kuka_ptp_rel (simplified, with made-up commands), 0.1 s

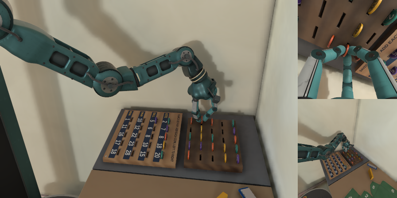R joints -44 43 59 -22 -69 -145, 527 375 50, 0 0 -100, -98 -18 0, 7, tips 0 -14 153, 8 4 153, -11 6 152. Torso joints 523. Base. Camera 679 -511 628, -32 81 -49, 94 35 -4

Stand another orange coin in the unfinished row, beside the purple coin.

PTP_REL {A1 -0.11, A2 -0.69, A3 2.86, A4 0.21, A5 -2.05, A6 -0.75}
GRIP(0.0)
SET_thumb({thumb_x 0.0, thumb_y 5.6, thumb_z -3.2})
SET_index({index_x -6.1, index_y -3.6, index_z -4.1})
SET_middle({middle_x 6.4, middle_y -4.0, middle_z -4.4})
